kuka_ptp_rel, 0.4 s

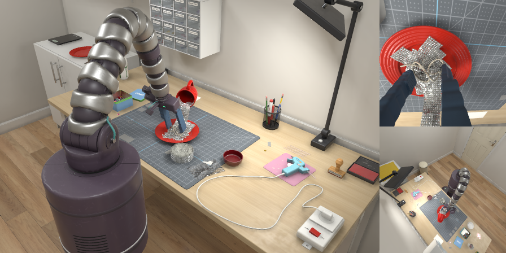R joints 21 18 -3 26 5 2 10, 584 -203 792, 26 -13 -96, 50 87 2, 64. Torso joints 207. Camera -802 -296 1665, 84 0 -54, -1 -100 -1

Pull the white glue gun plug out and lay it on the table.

PTP_REL {A1 1.88, A2 -3.14, A3 0.82, A4 1.20, A5 -0.48, A6 1.92, A7 1.04}
